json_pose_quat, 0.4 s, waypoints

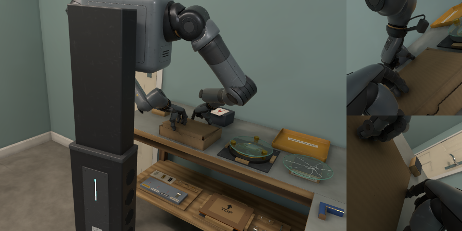R 540 -191 49, 38 -8 -92, 32 95 5, 69, tips 17 -11 122, 29 106 123, 6 44 75, -13 40 67. L 373 -112 77, 18 -12 -98, -90 37 -22, 52, tips 17 -11 124, 26 -78 125, 6 -82 124, -15 -75 121. Base. Camera -837 -494 622, 88 30 -36, 35 -93 7
{"right": {"position": [0.540, -0.191, 0.049], "rotation": [0.196, 0.164, 0.967, -0.009], "gripper": 0.069, "thumb": [0.017, -0.011, 0.122], "index": [0.029, 0.106, 0.123], "middle": [0.006, 0.044, 0.075], "ring": [-0.013, 0.040, 0.067]}, "left": {"position": [0.373, -0.112, 0.077], "rotation": [0.042, -0.552, 0.826, -0.102], "gripper": 0.052, "thumb": [0.017, -0.011, 0.124], "index": [0.026, -0.078, 0.125], "middle": [0.006, -0.082, 0.124], "ring": [-0.015, -0.075, 0.121]}, "base": [0.000, 0.000, 0.000]}

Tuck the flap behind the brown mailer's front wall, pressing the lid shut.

{"right": {"position": [0.538, -0.189, 0.048], "rotation": [0.193, 0.163, 0.968, -0.006], "gripper": 0.068, "thumb": [0.020, -0.009, 0.123], "index": [0.030, 0.107, 0.123]}, "left": {"position": [0.372, -0.110, 0.075], "rotation": [0.037, -0.554, 0.826, -0.092], "gripper": 0.035, "thumb": [0.018, -0.023, 0.123], "index": [0.026, -0.072, 0.124], "middle": [0.006, -0.075, 0.124], "ring": [-0.015, -0.072, 0.121]}}
